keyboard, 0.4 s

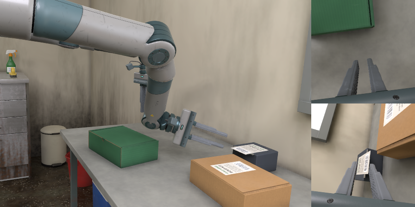R 250 322 1059, 96 27 -6, -27 95 -15, 30. L -33 287 1349, 1 100 -1, -63 1 78, 22. Base. Camera 434, 1 19 98, 100 -4 0

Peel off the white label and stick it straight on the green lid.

R> f1 L> w1
